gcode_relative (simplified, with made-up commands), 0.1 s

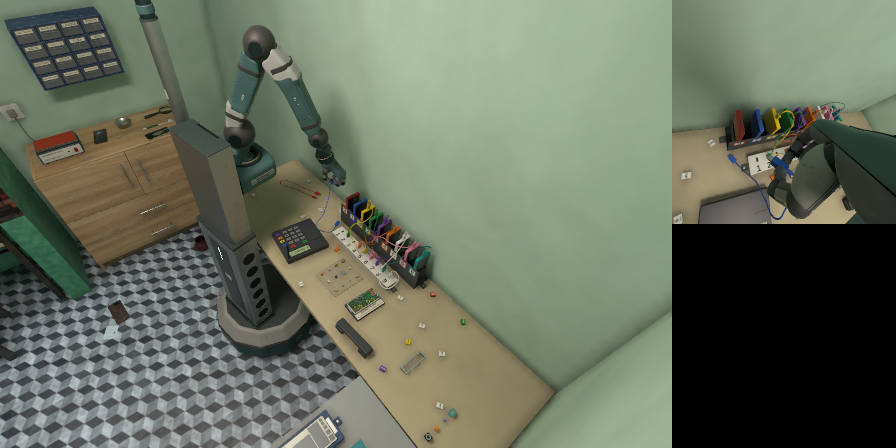R 274 -263 304, -10 30 -95, 45 -84 -32, 0, tips 20 37 106, 18 58 107, 6 45 62. Base. Camera -541 -1028 1249, 51 46 -73, 68 -73 1

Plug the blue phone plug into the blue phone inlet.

G91 G1 X3.5 Y-4.8 Z-4.1 A-2.9 B1.0 C6.7 S0.0
